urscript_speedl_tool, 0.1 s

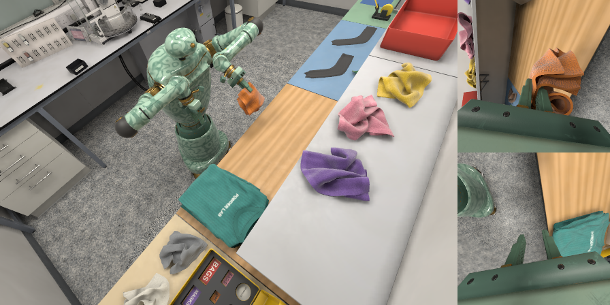R -253 824 766, 21 97 -15, 78 -26 -57, 34. L 8 809 933, 66 57 -49, -46 82 34, 10. Base. Camera 1054, -10 82 56, 99 12 0

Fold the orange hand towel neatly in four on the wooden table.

speedl(in_tool([0.000, 0.000, 0.000, 0.00, 0.00, 0.00]), a=5) # right
rq_move(175) # right
speedl(in_tool([0.000, 0.000, 0.000, 0.00, 0.00, 0.00]), a=5) # left
rq_move(255) # left
set_base([0.000, 0.000, 0.00])
